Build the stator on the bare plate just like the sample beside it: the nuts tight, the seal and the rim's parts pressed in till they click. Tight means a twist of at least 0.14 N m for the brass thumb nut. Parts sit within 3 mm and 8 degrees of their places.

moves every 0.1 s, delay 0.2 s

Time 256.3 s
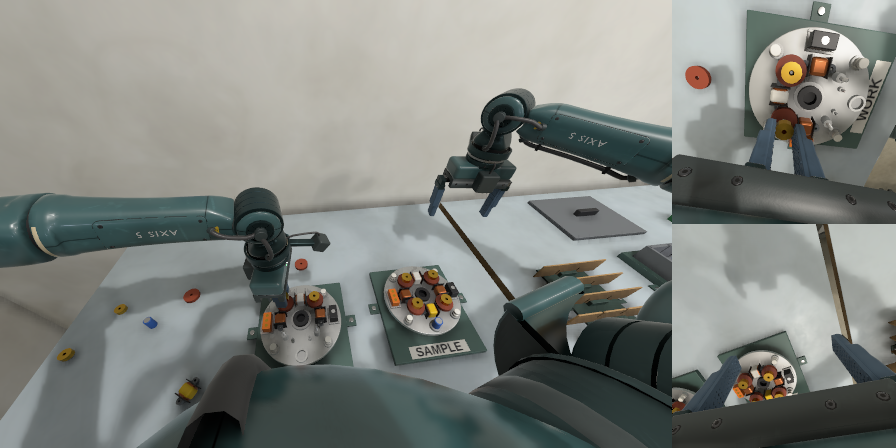C543 R574586350499600500600501500110e624536293 L477607308500600500505500400021e410537280

L499502501501499500500
L499504501
L499506500
L500506500
L500504500
hold
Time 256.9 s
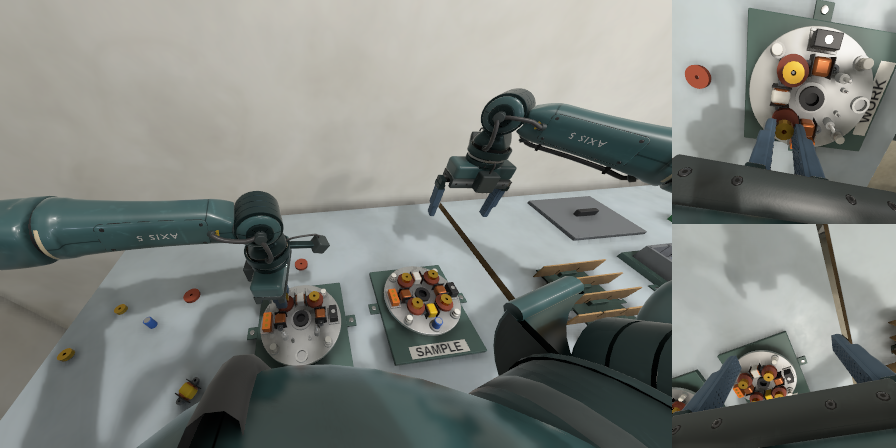C543 R574586350499600500600501500110e624536293 L476608308500600501506501400021e409538279

hold
hold
L499501500
L499502500500504500500
L499502500500525500500
L500502501500547500500
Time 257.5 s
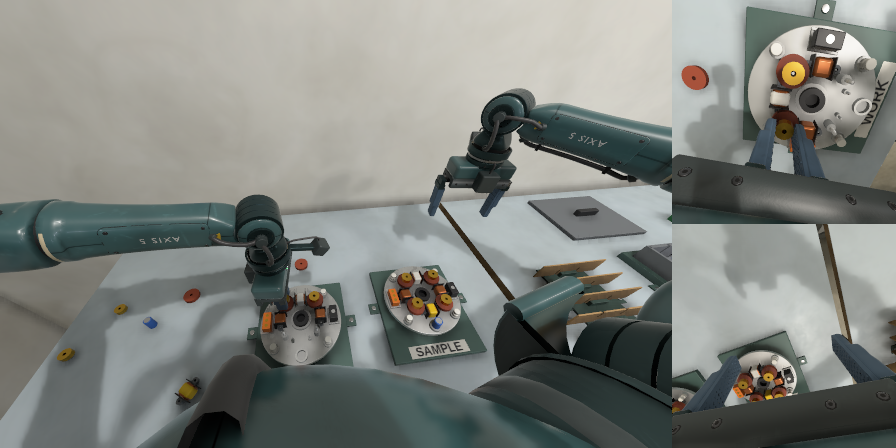C543 R574586350499600500600501500110e624536293 L477609308500600501506501400021e409539280

L500502501500558500500
L500502500500561500500
L500502500500560500500
L500502500500560501500e502496501
L500502500500561501500
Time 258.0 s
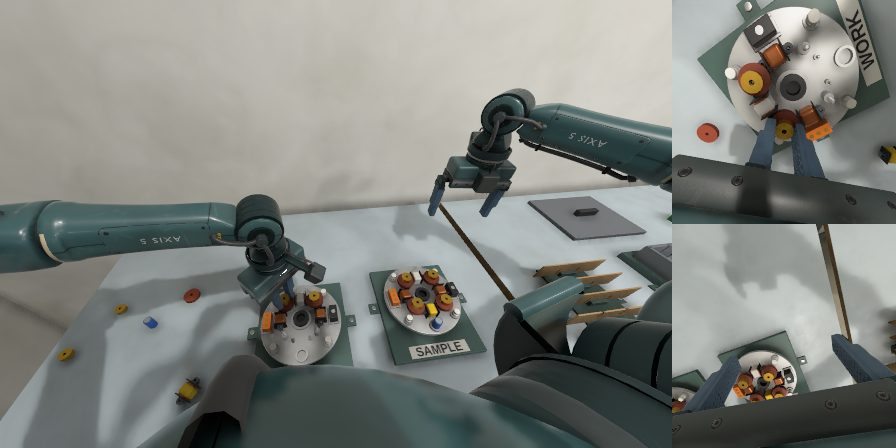C543 R574586350499600500600501500110e624536293 L477609309500600500433500426021e410539280

L500502500500561500500
L500502500500561500500
L499502500500561500500
L499502500500561500500
L499502500500561501500e502498501
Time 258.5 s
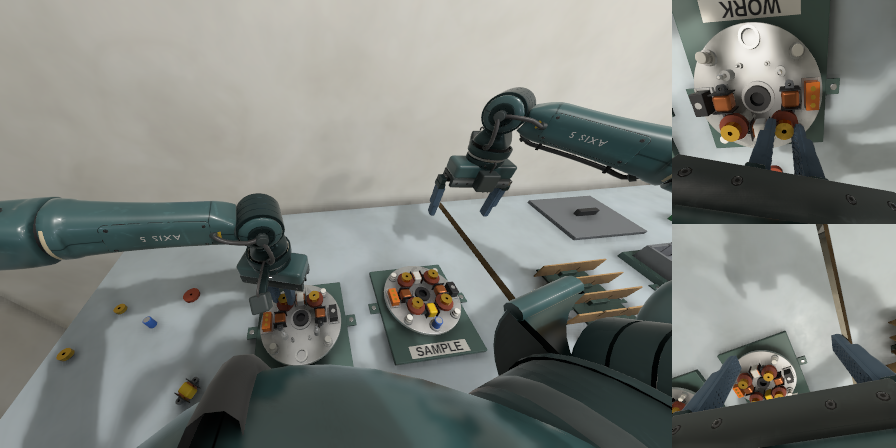C543 R574586350499600500600501500110e624536293 L477609309500600501404500526021e410538280

L499503500500561501500
L499503500500560500500
L499503500500560500500
L499503500500561501500
L499503500500561501500
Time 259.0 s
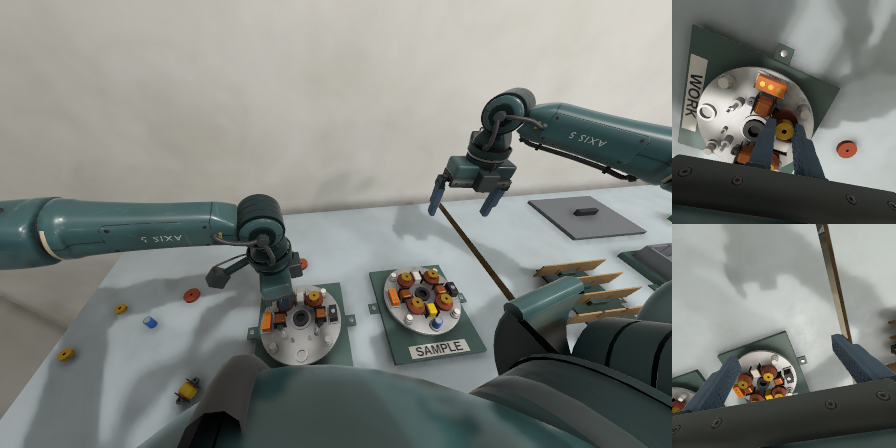C543 R574586350499600500600501500110e624536294 L477609309500600500481500598021e410538280

L499503500500561500500e500499500
L498503500500561500500
L498503500500561500500
L498503500500560501500
L499503500501561501500
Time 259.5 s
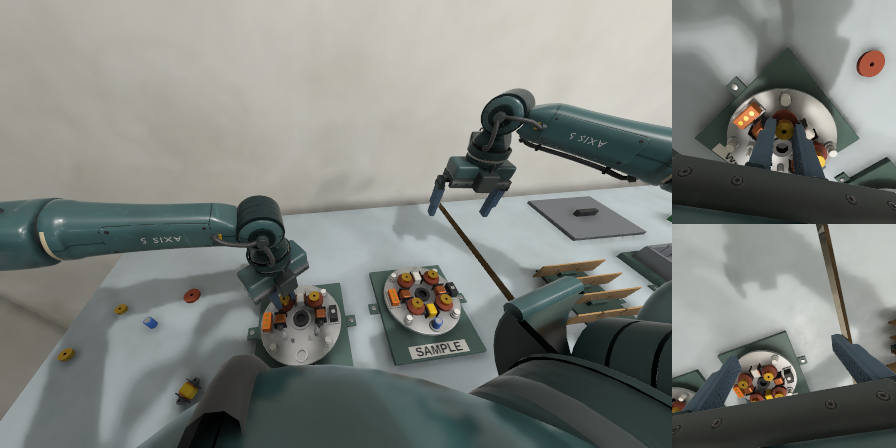C543 R574587350499600500600501500110e624536294 L477610308500600501579499561021e410538280

L499503501500561501500
L499503501500561501500e502498501
L499503501500561500500
L499503501500557500500
L499503501500536501500
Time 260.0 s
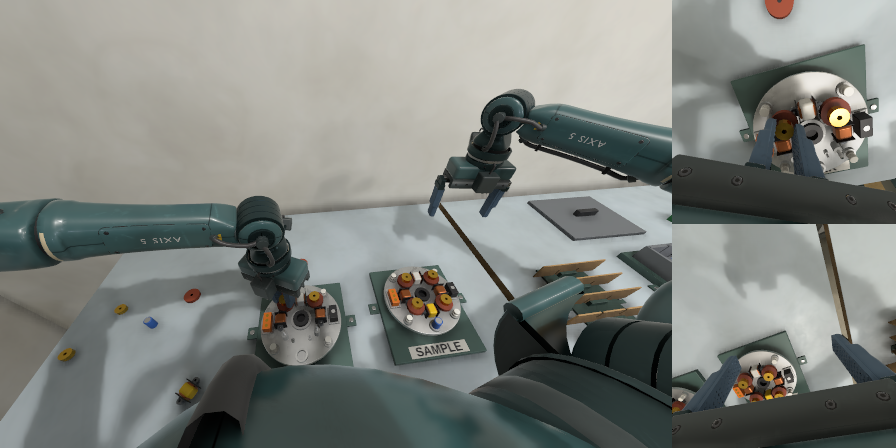C543 R574587350499600500600501500110e624537294 L477610308500600501590500456021e410538280

L499503500500514501500
hold
hold
L500501501500475500510
L500500501500450500508
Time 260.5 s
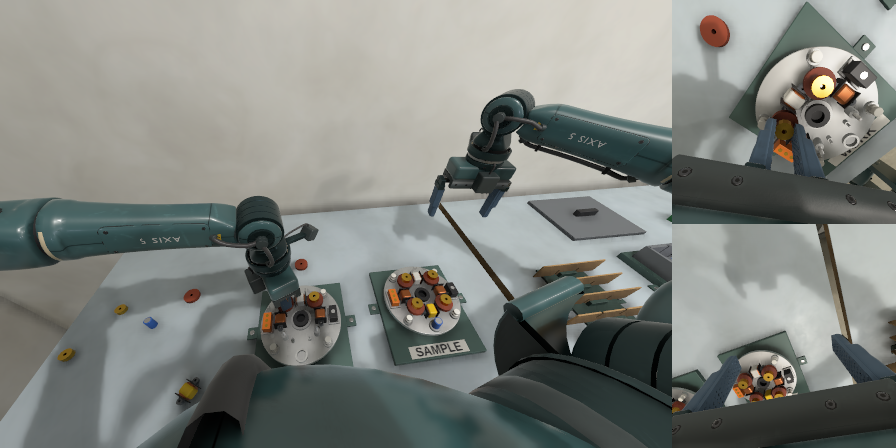C543 R574587350499600500600501500110e624537293 L477610308500600501554500416021e410538280

L500499501500440500500
L500499500500440500500e500498500
L500500500500440500500
L500500500500439500500
L501500500500439500500
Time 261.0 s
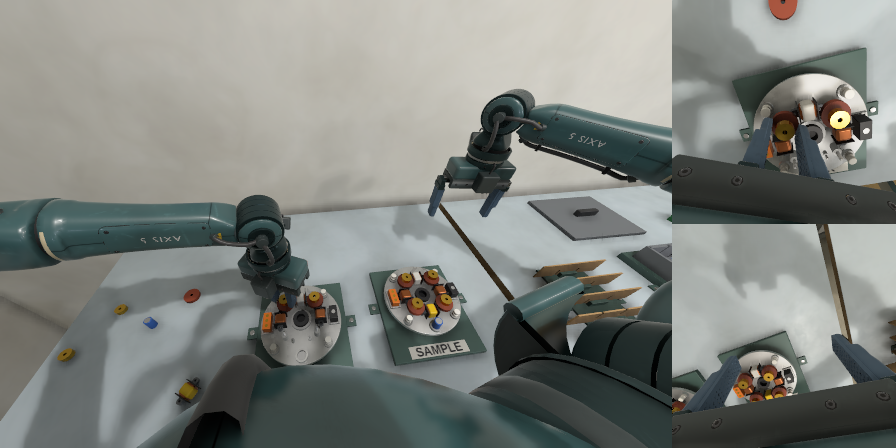C543 R574587350499600500600501500110e624536293 L477610308500600500598500479029e410538280

L500500500501439500500e500499500
L500500500501440500500
L500500500500440499500
L500500500500440499500e501497500
L500500500500440500500
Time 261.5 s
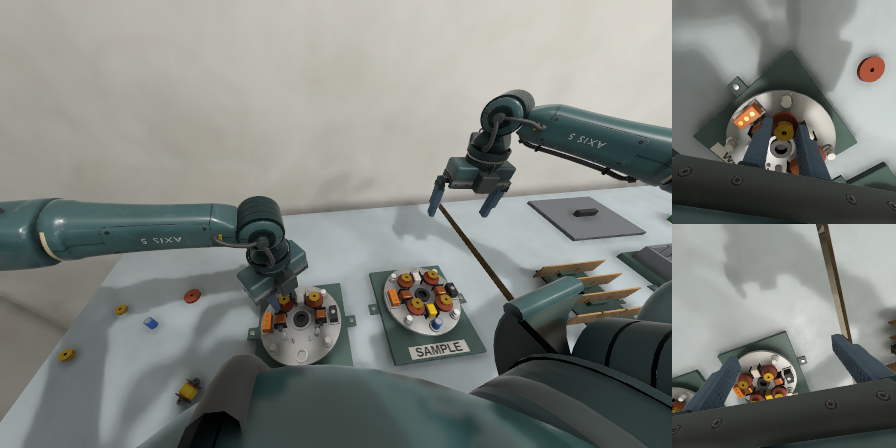C543 R574587350499600500600501500110e624537293 L477610308499600501561500579029e410538280

L501500500500439500500
L500500500500439499500
L500500500500440499500
L500500499500440500500
L500500499500439500500
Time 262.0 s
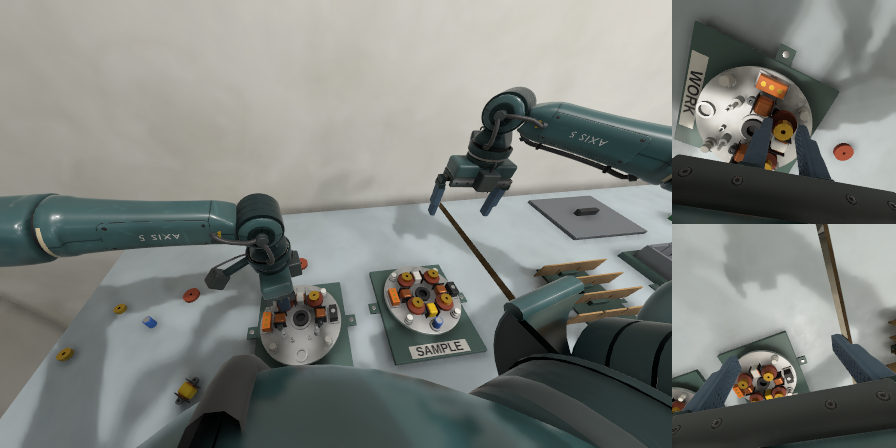C543 R574586350499600500600501500110e624536293 L477609309500600501456499590029e410537280

L500500500500440500500
L500500500500440500500
L500500500500439500500
L500500500500440500500e500497500
L500500500500440500500
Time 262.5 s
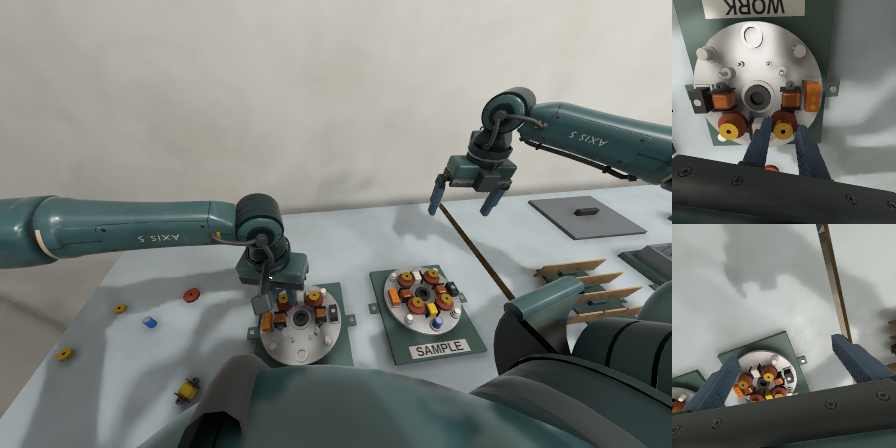C543 R574586350499600500600501500110e624536293 L477609308500600501401500511029e410538280

L500500500500439500500
L500501500500447499488
L500500500500489500500
L500500500500534500500
L500500500500556500500
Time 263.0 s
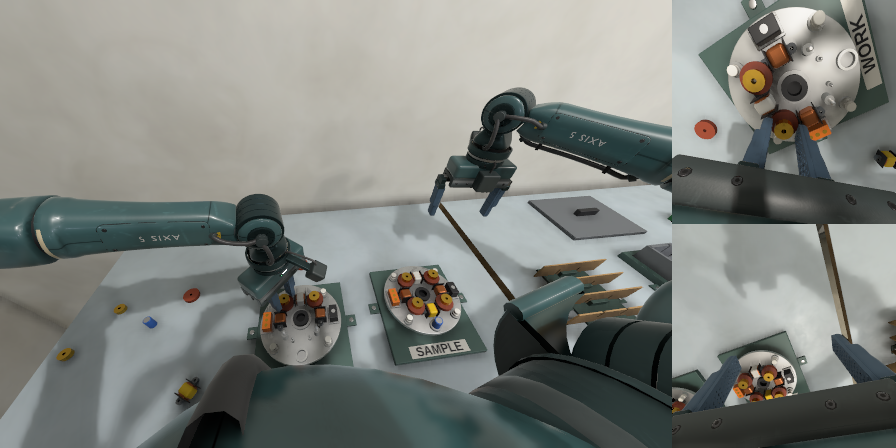C543 R574586350499600500600501500110e624536293 L477609308500600501452501412028e410537280

L500500499500561500500
L500500499500561501500e502497501
L500500499500561501500
L499500499500561500500
L499500499500560500500
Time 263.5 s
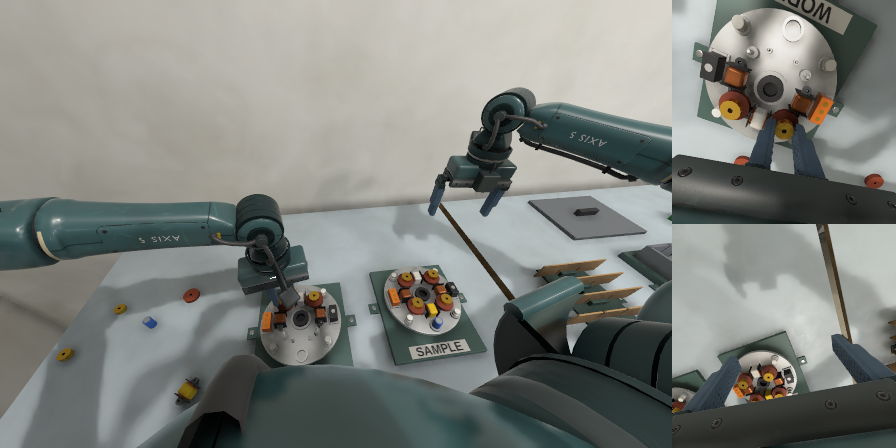C543 R574586350499600500600501500110e624536293 L477609309500600501405500470021e410538280

L499500499500560501500
L499500499500561501500
L498500499500561501500e500498500
L498500499500561501500
L498500500500560501500
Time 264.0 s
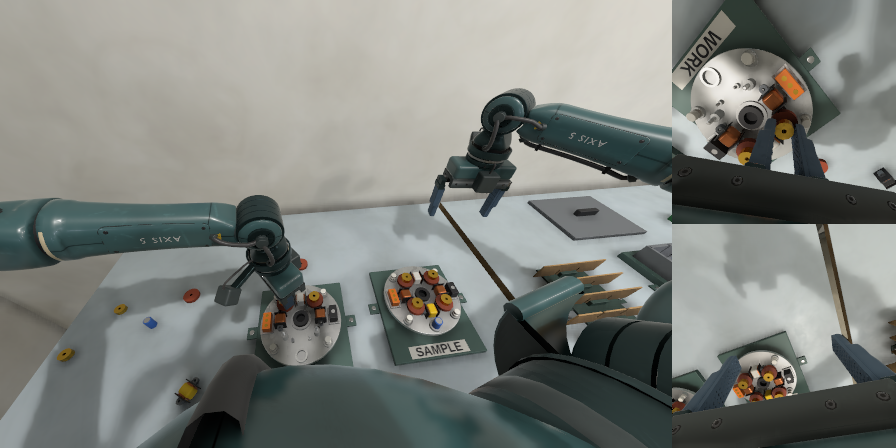C543 R574586350499600500600501500110e624536293 L477609308501600501439500580021e410538280

L498500500500560501500
L498500500500560501500
L498500500500560501500
L498500501500560501500
L498500501501560501500e501495500
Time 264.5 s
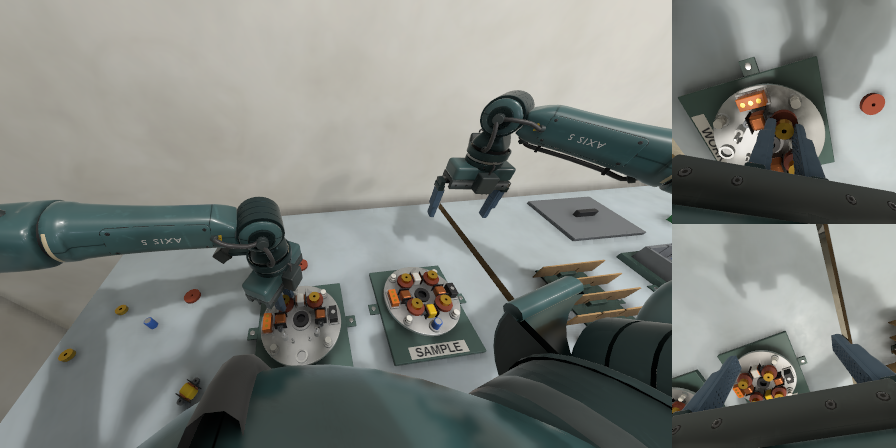C543 R574587350499600500600501500110e624537293 L477610308501600500545499589021e410539280

L498500501501560501500
L499500501500561501500
L499500501500561501500
L499500501500560500500
L499500501501561500500
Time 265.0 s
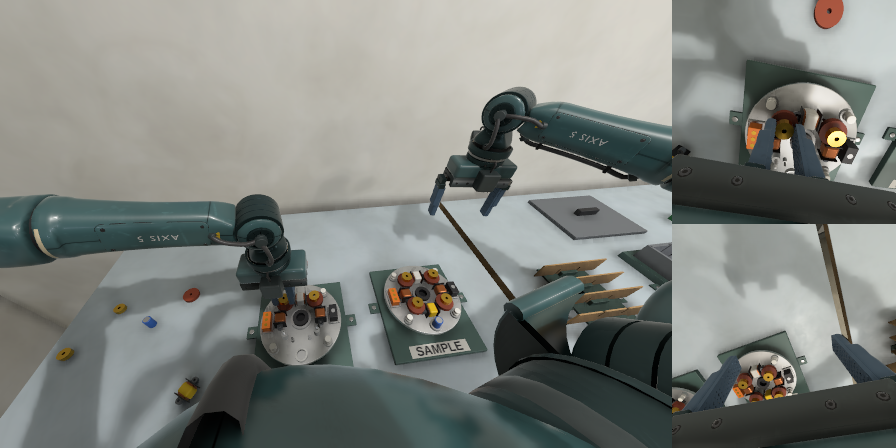C543 R574586350499600500600501500110e624536293 L477609308500600500600500499021e410537280

L500500501501556500500
L500500501500535501500
L500500501500513501500
hold
hold
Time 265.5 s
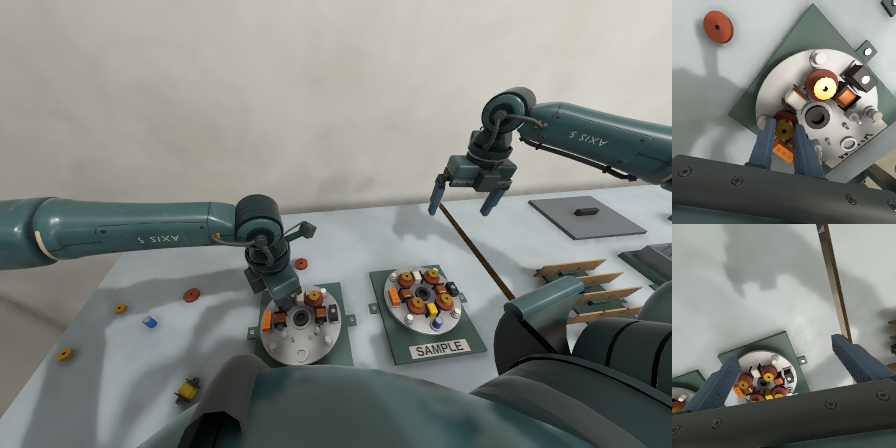C543 R574586350499600500600501500110e624536293 L477609308500600500556500417021e410538280

L500500501501475500510e500496500
L500500501501451500508
L500500500500440499500
L500501499500439499500
L500500500500439500500
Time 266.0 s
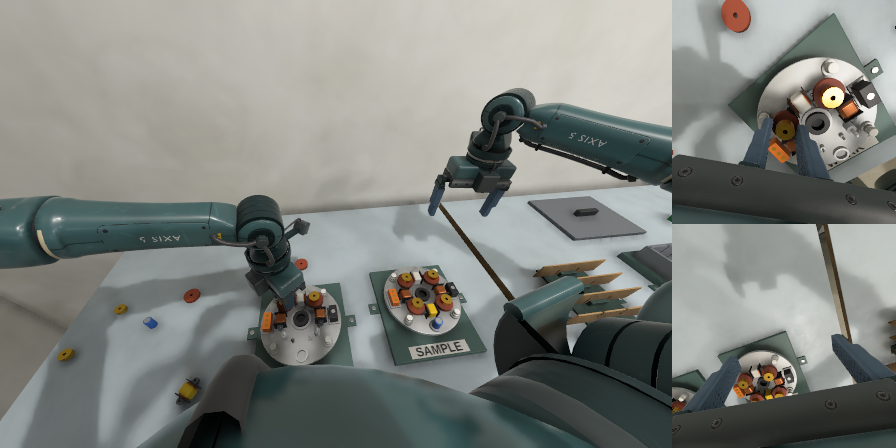C543 R574586350499600500600501500110e624536293 L477610309500600501580501439029e410537280

L500500500500440500500e500498500
L500500500500439500500
L500500500500439500500
L501500500500440499500
L500500500500440499500
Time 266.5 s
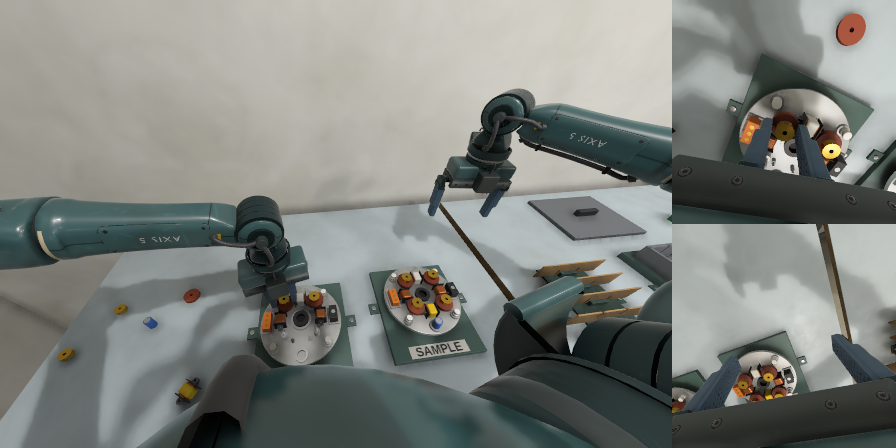C543 R574587350499600500600501500110e624536293 L477610308500600501589500545029e410538280

L500500500500439500500e500498500
L500500500500439500500
L500500500500440500500
L500500500500440500500
L500500500500439500500
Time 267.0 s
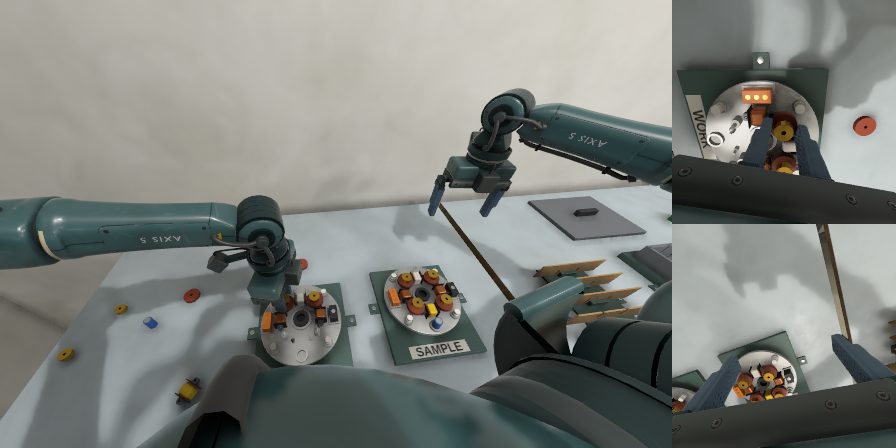C543 R574586350499600500600501500110e624536293 L477610308500600501498499600029e410538280

L500500500500440500500
L500500500500440500500e500497500
L500500500500440500500
L500500500501439500500
L500500500500439500500
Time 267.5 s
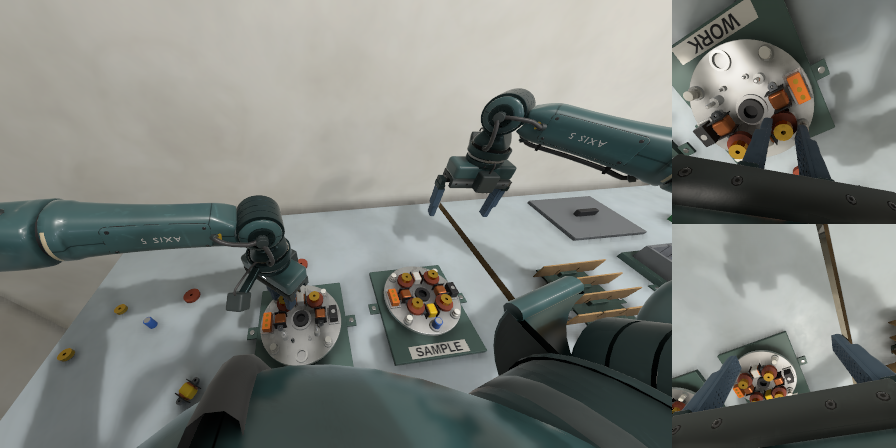C543 R574587350499600500600501500110e624536293 L477610308500600500410500543029e410538280

L500500500500440500500
L500500500500440500500
L500500500500440500500e500498500
L500500500500447500488
L500500500500489500500
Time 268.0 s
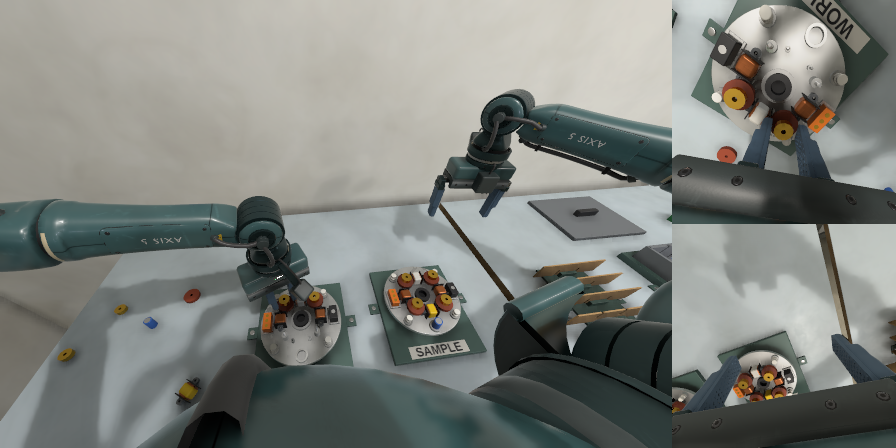C543 R574587350499600500600501500110e624536293 L477610308500600501421500438029e410539280

L500500500500534500500
L500500500500556500500
L500500500500560500500
L500500500500561500500
L499500500500561500500
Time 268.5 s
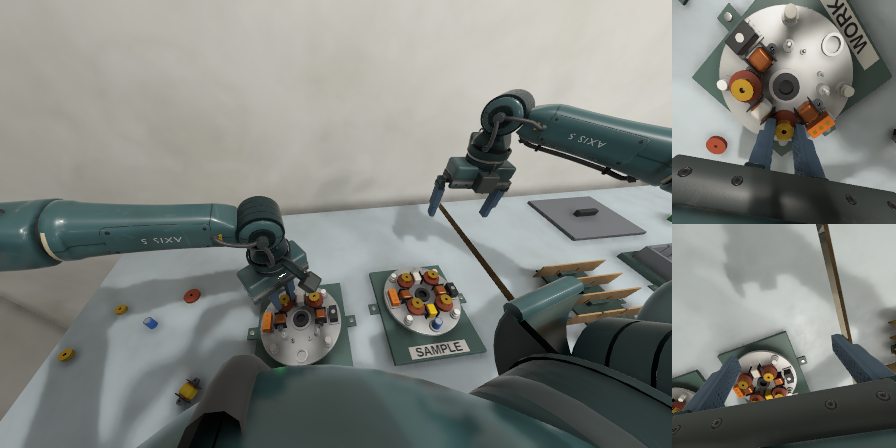C543 R574587350499600500600501500110e624536293 L477610308500600501420500440021e410538280

L499500499500560500500e501496500
L499500499500561500500
L499500500500560501500
L499500500500560501500
L499500500500561501500
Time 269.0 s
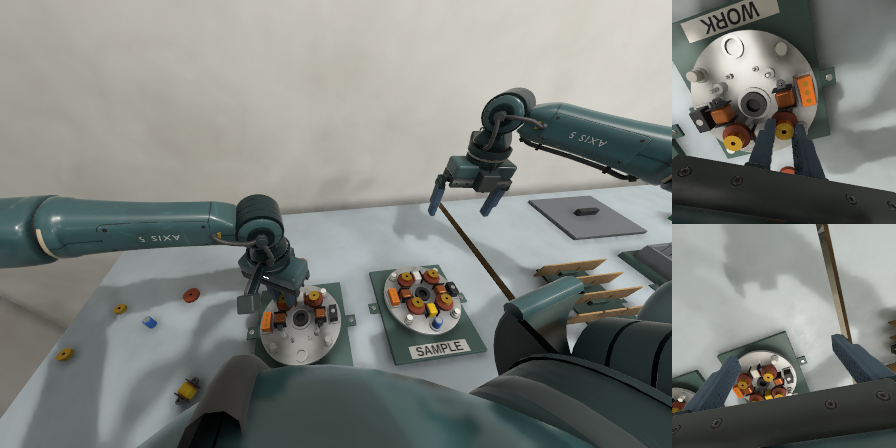C543 R574586350499600500600501500110e624536293 L477609308500600501411500546021e410537280

L499500500500561500500
L498500500500560500500
L498500500500560500500e500498500
L498500500501560501500
L498500500501560501500
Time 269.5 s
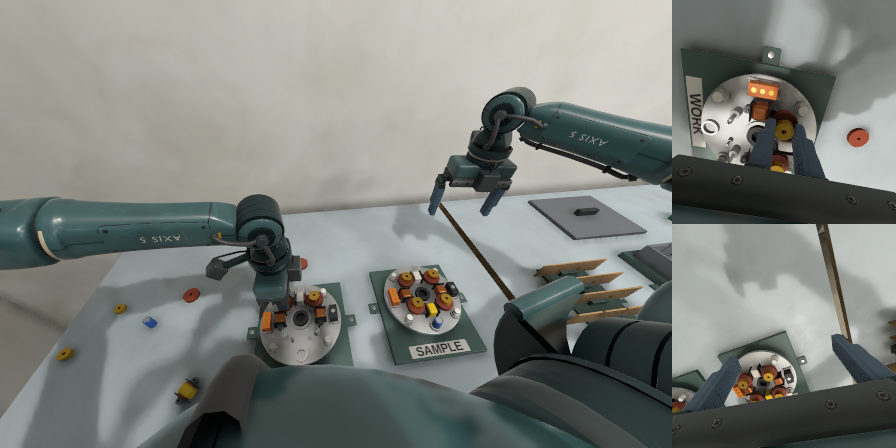C543 R574586350499600500600501500110e624536293 L477609308501600500502500600021e410538280

L499500501500561501500
L499500501500561501500
L499500501500560501500
L499500501500560500500
L499500501500560500500
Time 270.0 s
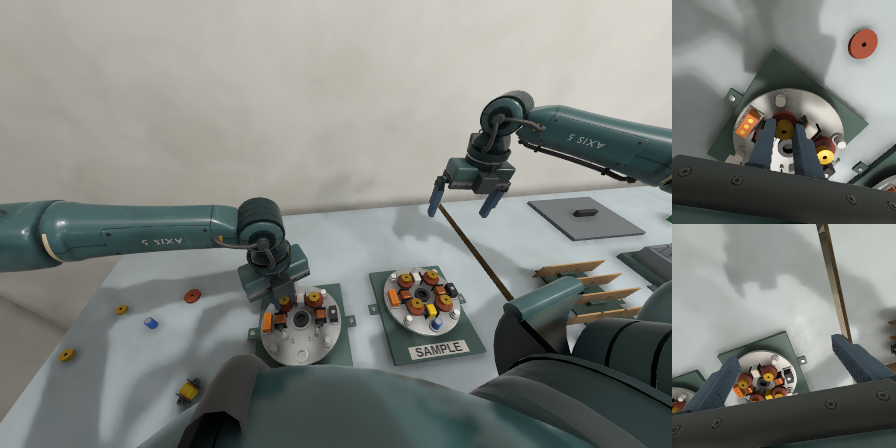C543 R574587350499600500600501500110e624537293 L477610308500600501591500542021e410539280

L499500501501560500500e501495500
L499500501501561500500
L499500501500557501500
L499500501500535501500
L500500501501513500500
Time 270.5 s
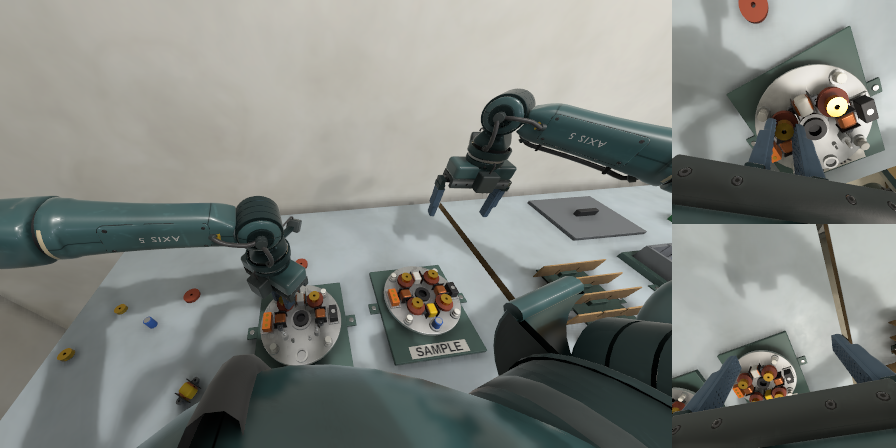C543 R574586350499600500600501500110e624536293 L477610308501600501578500437021e410537280

hold
hold
L500500501500475500510
L500500501500450500508
L500501500500440500500
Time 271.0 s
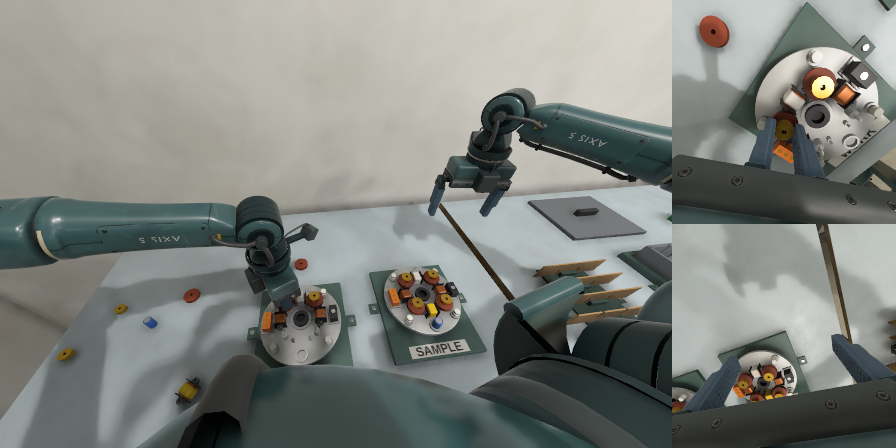C543 R574586350499600500600501500110e624536293 L477610308500600501554500416021e410537280

L500501499500439500500
L500500499500440500500
L500499500500440500500e500497500
L500500500500439500500
L500500500500439500500
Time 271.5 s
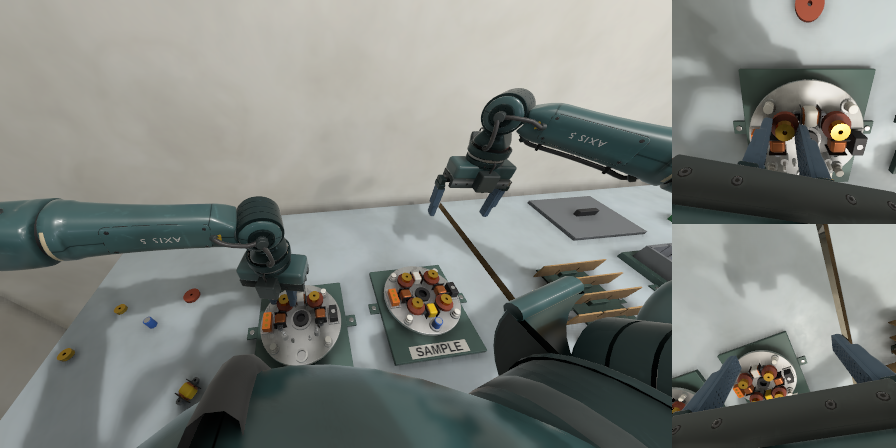C543 R574586350499600500600501500110e624536293 L477610308500600501600500502029e410538280

L500501500500440499500
L500500501500440499500
L500500500500440500500
L500500500500440500500e500498500
L500500500500440500500
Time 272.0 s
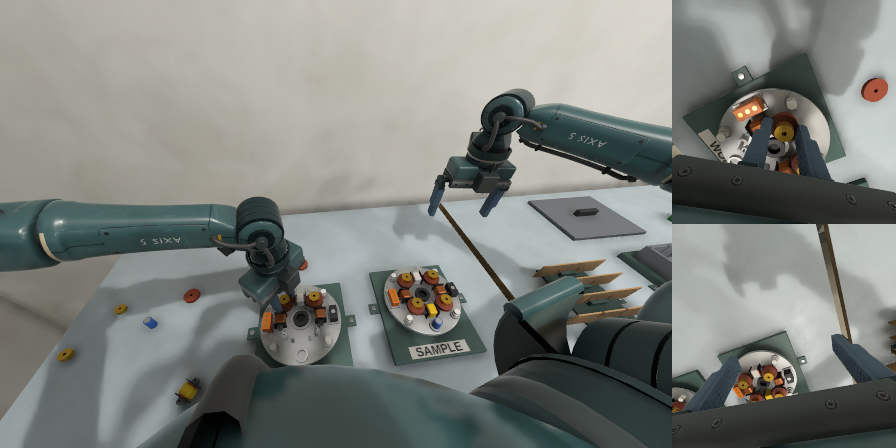C543 R574587350499600500600501500110e624536293 L477610308500600500542499591029e410539280

L500499500500439500500
L500500500500439500500
L500500500500440500500
L500500500500440500500e500498500
L500500500500439500500
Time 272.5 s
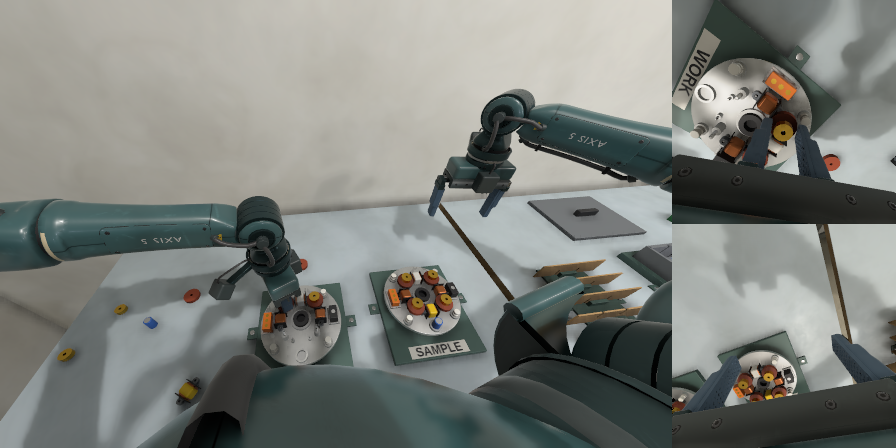C543 R574587350499600500600501500110e624536293 L477610308500600500437500578029e410539280

L500500500501439500500
L500500500500439500500
L500500500500440500500
L500500500500440500500e500498500
L500500500500440500500
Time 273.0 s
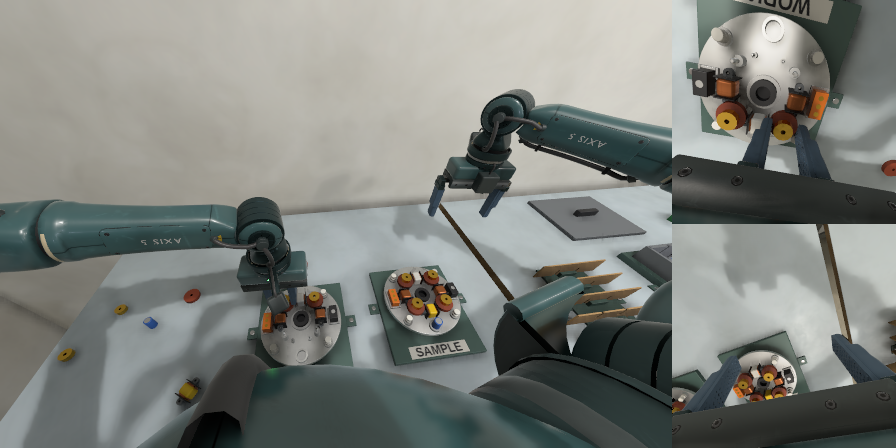C543 R574587350499600500600501500110e624537293 L477610308500600501403500477029e410539280

L500500500500448500487
L500500500500489500500
L500500500500534500500
L500500500500556500500
L500500500500560500500
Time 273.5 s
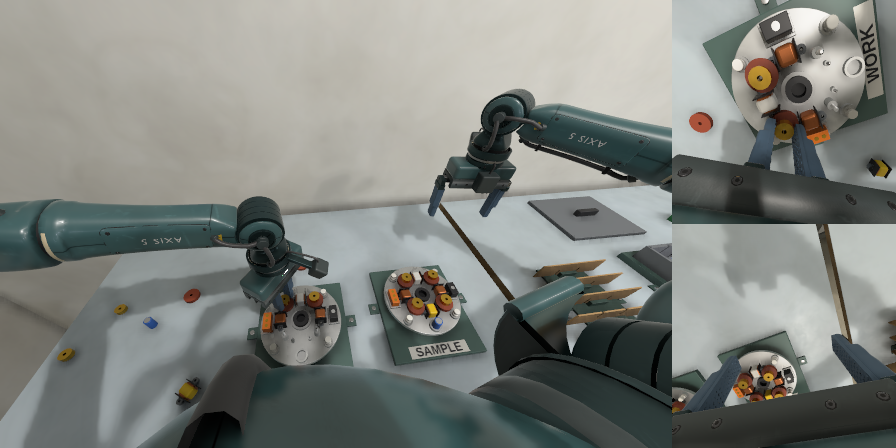C543 R574587350499600500600501500110e624536293 L477610308500600501450500413021e410539280

L500500499500561500500
L500500499500561500500e500497500
L499500499500561500500
L499500499500561501500
L499500499500560501500
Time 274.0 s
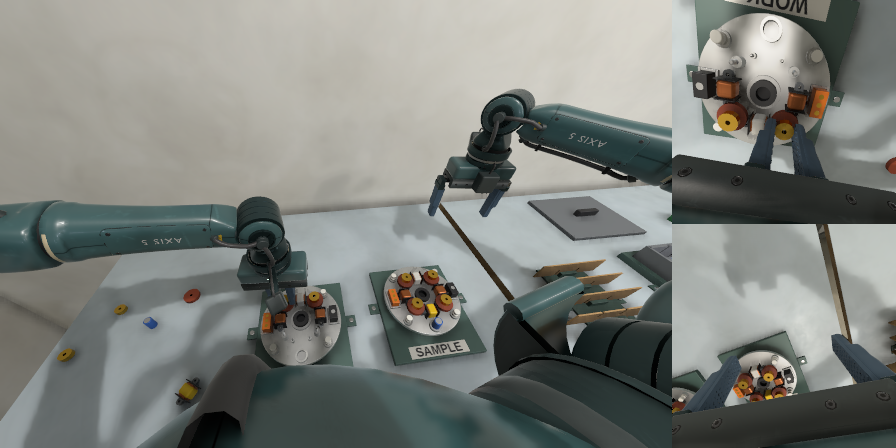C543 R574587350499600500600501500110e624536293 L477610308500600501400500502021e410539280

L499500499500560501500
L499500499500560501500
L498500500500561501500
L498500500500561501500
L498500500500560501500
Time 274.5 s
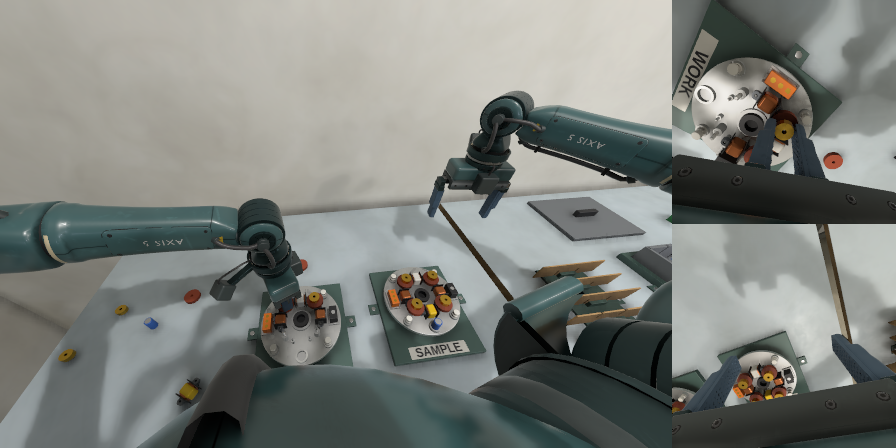C543 R574587350499600500600501500110e624537293 L477611308500600501458499591021e410539280

L498500500500560501500
L498500500500560501500e501495500
L498500501500560501500
L498500501500561501500
L498500501500560500500
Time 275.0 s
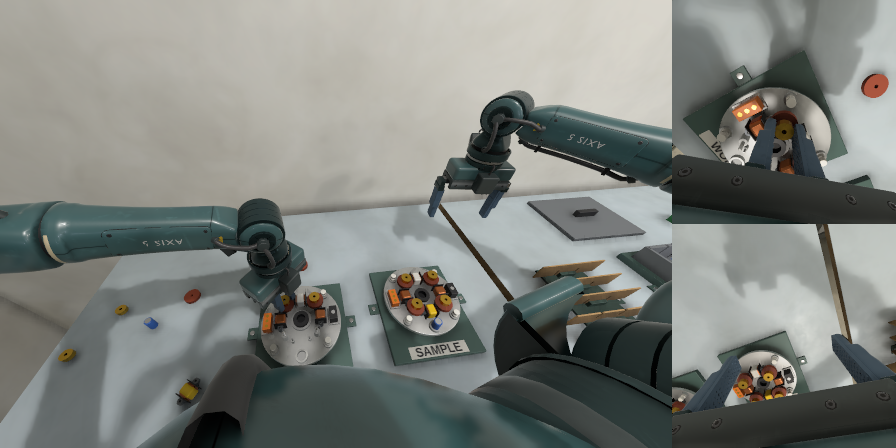C543 R574587350499600500600501500110e624537293 L477610308500600501563499578021e410538280

L499500501500560500500
L499500501501560501500
L499500501501560501500e502497501
L499500501500561500500
L499500501500557500500
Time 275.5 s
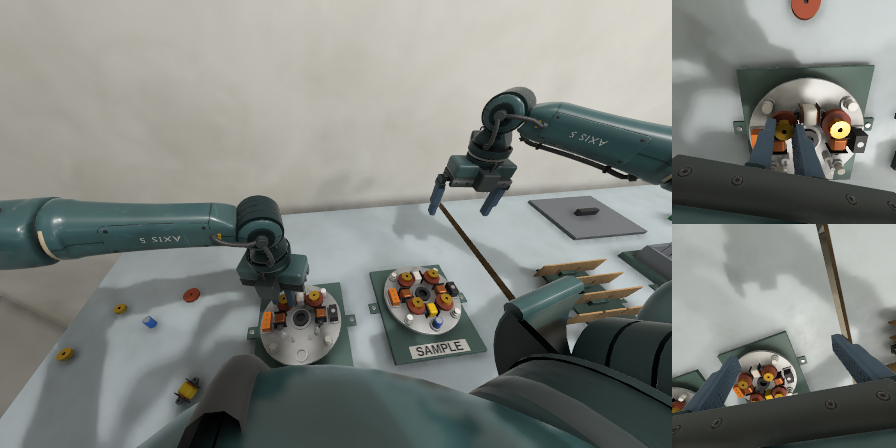C543 R574586350499600500600501500110e624536293 L477610308500600500597500478021e410538280

L500500501500536500500
hold
L500500501501502500500
hold
hold
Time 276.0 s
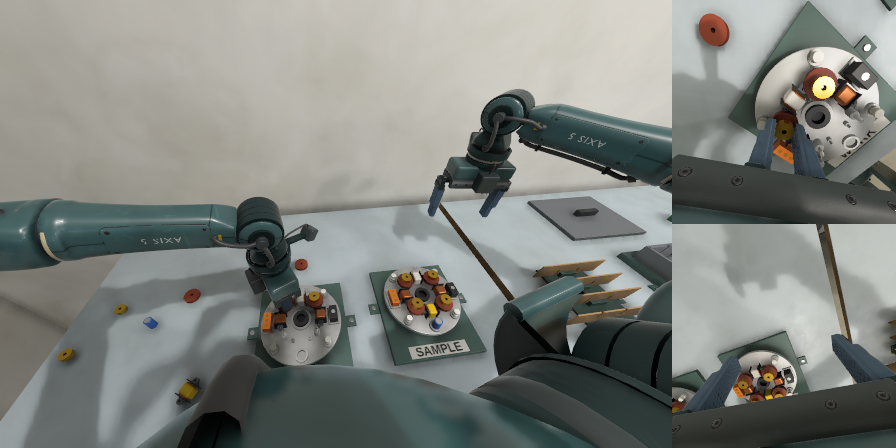C543 R574587350499600500600501500110e624536293 L477610308500600500555500416021e410538280

L500500501500476500510
L500500501500453500508
L500500501500443500500e500498500
L500500500500442500500
L500500499500442500500
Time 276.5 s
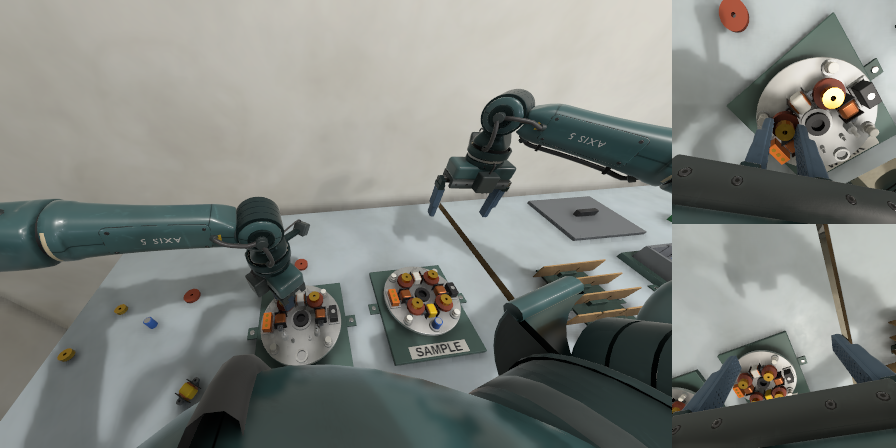C543 R574587350499600500600501500110e624536293 L477610309500600501579500439029e410538280

L500500499500443500500
L500500500500443500500
L500500500500442500500
L500500500500442499500e501497500
L500500500500443499500
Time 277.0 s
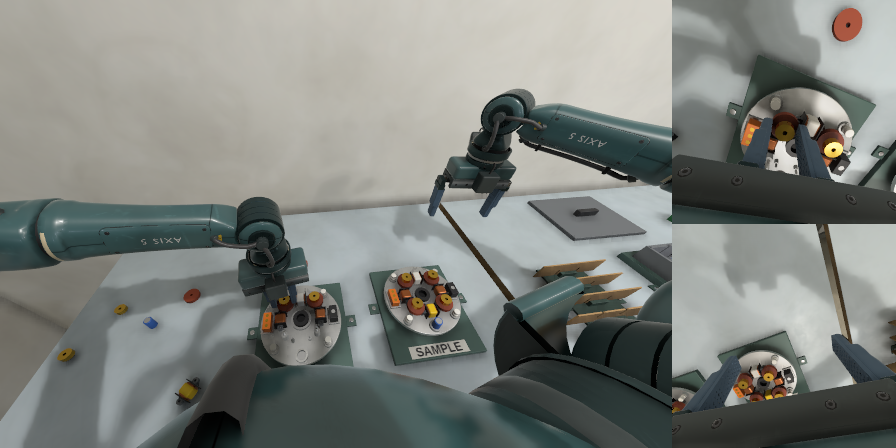C543 R574587350499600500600501500110e624536293 L477610308500600501592500539029e410538280

L500500500500443500500
L500500500500442500500
L500500500500442500500
L500500500500442500500
L500500500500443500500
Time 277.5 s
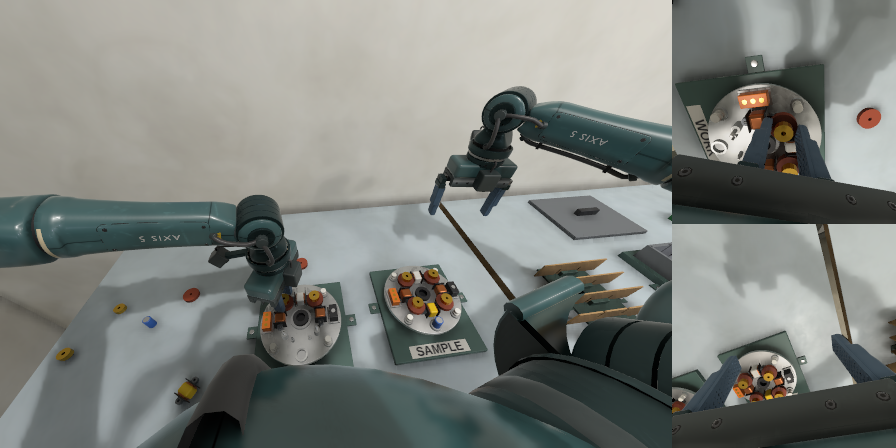C543 R574586350499600500600501500110e624536293 L477609308500600501521499598029e410537280

L501500500500443499500
L500500500500443499500
L500500500500442500500
L500500500500442500500
L500500500500443500500e502497501
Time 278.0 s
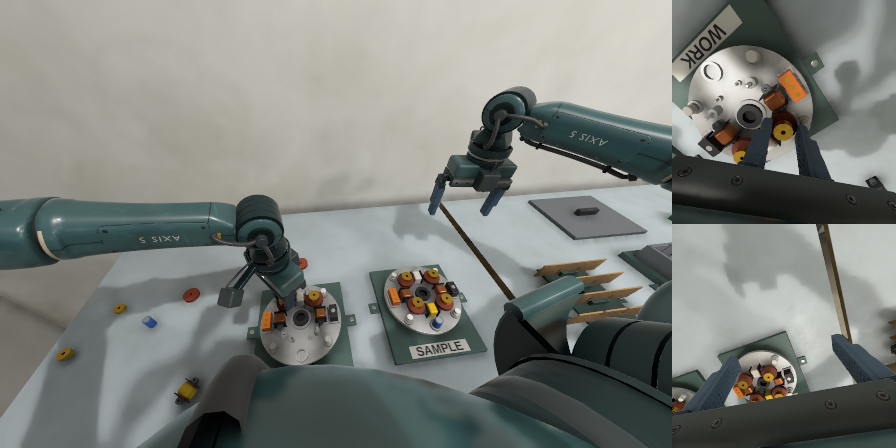C543 R574586350499600500600501500110e624536293 L477609308500600500418500558029e410538280

L500500500500442500500
L500500500500442500500
L500501500500442500500
L500500500500443500500
L500500500500443500500
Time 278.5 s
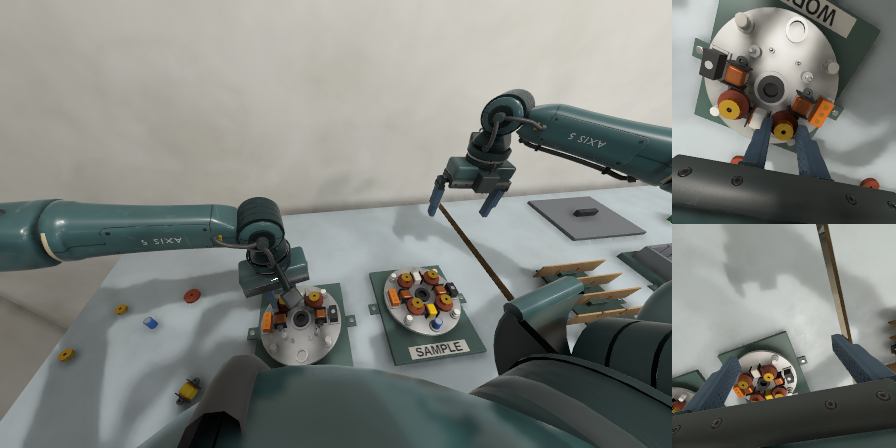C543 R574587350499600500600501500110e624536293 L477610308500600500410500456029e410539280

L500500500500450500483
L500500500500489500500
L500500500500533500500
L500500500500555500500e500497500
L500500500500559500500
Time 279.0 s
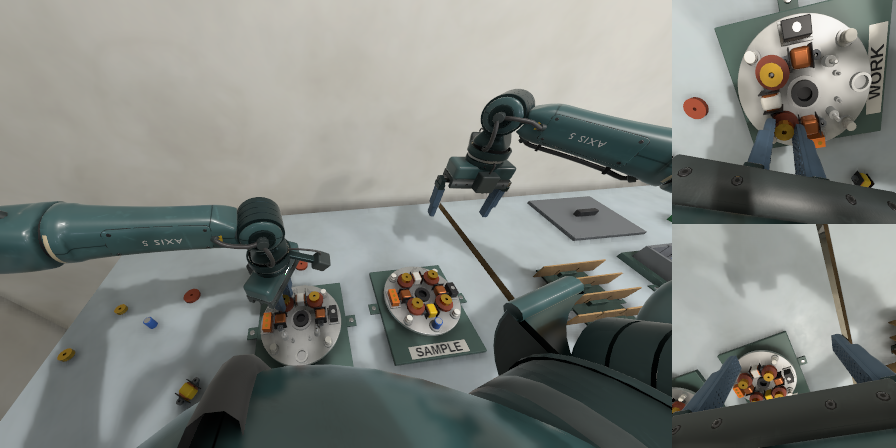C543 R574587350499600500600501500110e624536293 L477610308500600501467501405021e410539280

L500500500500559500500
L500500500500559500500
L499500500500559501500
L499500500500559501500
L499500500500559501500
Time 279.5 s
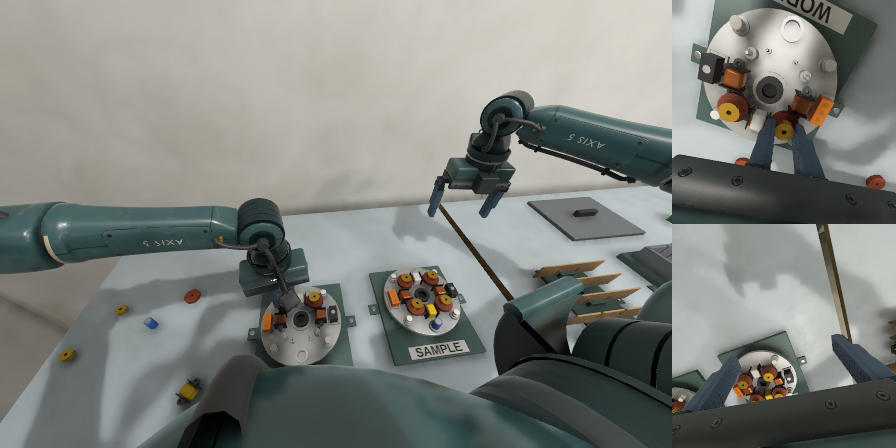C543 R574587350499600500600501500110e624537293 L477611308500600500402500481021e410539280

L499500500500559501500
L499500500500559501500e500496500
L499500500501559501500
L499500500501559500500
L499500500500559500500
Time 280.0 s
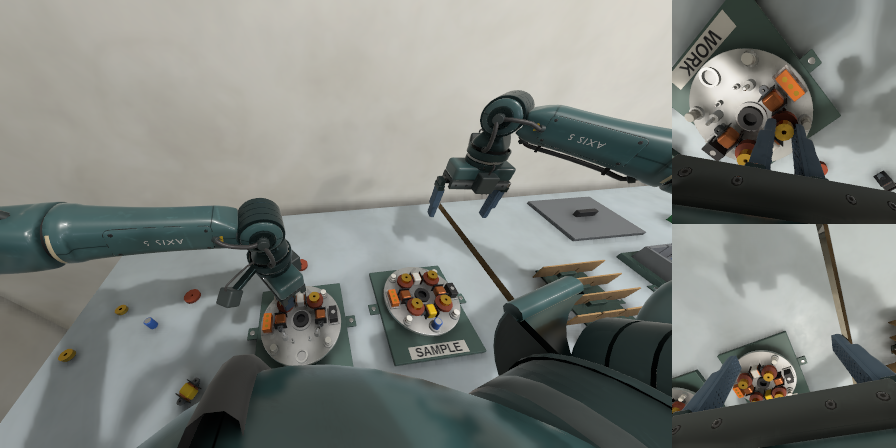C543 R574587350499600500600501500110e624537293 L477611308500600500438500579021e410539280

L499500500500558501500
L499500500501559501500
L499500500501560501500
L499500500500559500500
L499499501500559500500e501495500
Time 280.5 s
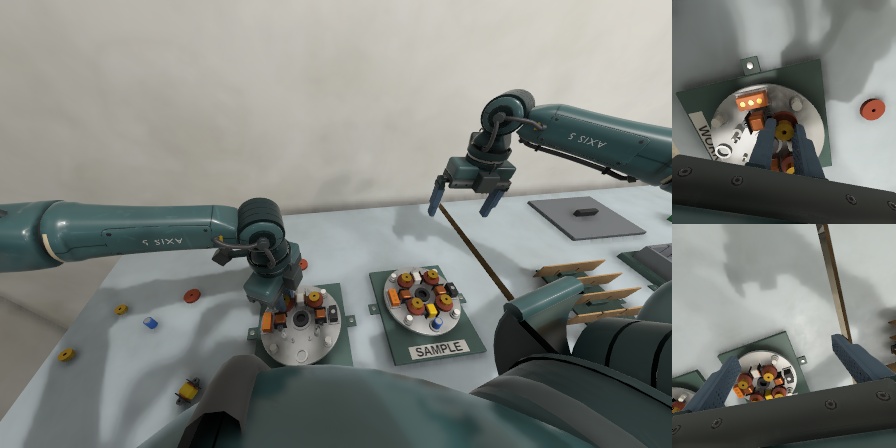C543 R574587350499600500600501500110e624536293 L477611308500600501541499591021e410539280

L499499501500559501500
L499499500501559501500
L499500499500556500500
L499500499500536500500
hold
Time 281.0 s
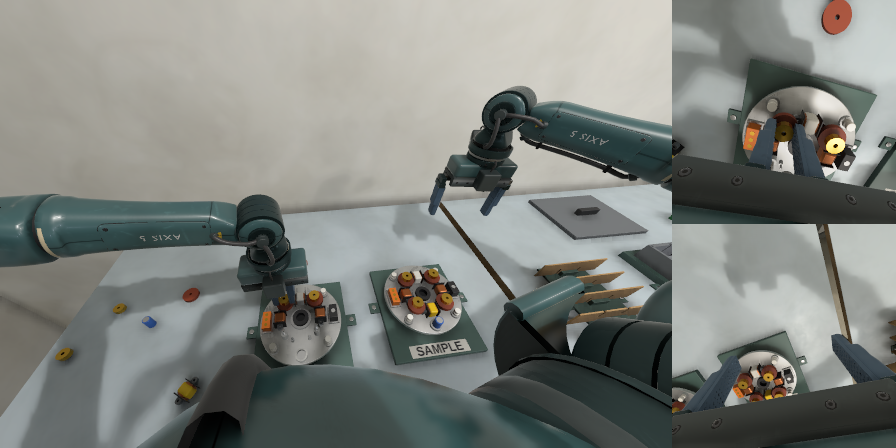C543 R574586350499600500600501500110e624536293 L477609308500600501600500508021e410537280

L499500500500503501500
hold
L499500500500501500510
L499500500500501500507
hold
